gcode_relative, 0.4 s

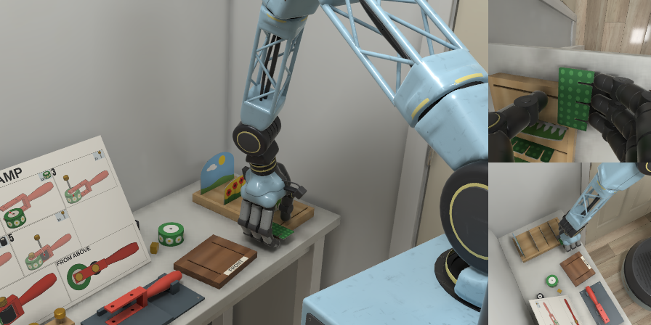R 713 -176 36, 6 -28 -96, -23 93 -29, 58, tips 0 -42 176, 30 40 178, 0 40 178, -30 40 178. Camera -268 657 812, 72 -54 -43, -59 -81 3

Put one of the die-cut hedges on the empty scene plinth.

G91 G1 X0.8 Y-3.6 Z2.2 A0.0 B0.0 C0.0 S58.5
